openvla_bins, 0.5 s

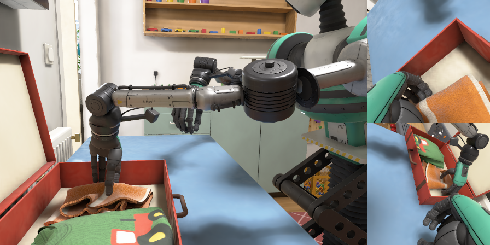R 28 18 878, 0 99 17, -53 14 -84, 23, tips 15 28 124, 21 65 125, 4 65 125, -13 66 121, -28 68 109. L -173 154 679, -4 99 -9, 14 -9 -99, 56, tips 15 -11 124, 21 -83 126, 5 -83 125, -12 -83 121, -28 -85 109. Base. Camera 304, 1 -99 -17

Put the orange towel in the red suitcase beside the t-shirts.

128 128 128 128 128 128 60 128 128 128 128 128 128 128 128 128 128 128 128 128 128 128 129 127 127 135 128 129 150 128 128 128 128 128 128 128 128 128 128 128 128 128 128 128 128 128 128
